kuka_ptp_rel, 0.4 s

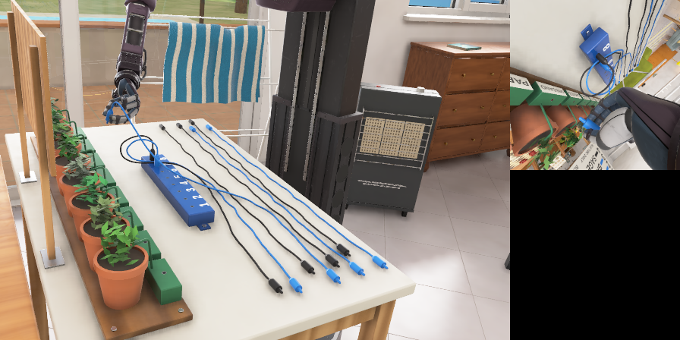R joints 46 60 -104 88 -135 -27 87, 449 -201 140, 94 28 -20, -34 85 -41, 8, tips 12 30 104, 19 51 105, 5 50 105, -9 36 47, -18 35 42. Torso joints 841. Base. Camera 1025 857 536, -66 -63 -40, -72 69 9

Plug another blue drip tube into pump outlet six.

PTP_REL {A1 -22.64, A2 -2.63, A3 26.08, A4 13.25, A5 33.15, A6 2.01, A7 -38.58}
GRIP(0.0)
SET_thumb({thumb_x -1.0, thumb_y -7.3, thumb_z 3.1})
SET_index({index_x 0.8, index_y 3.6, index_z 1.1})
SET_middle({middle_x 0.1, middle_y 3.1, middle_z 1.2})
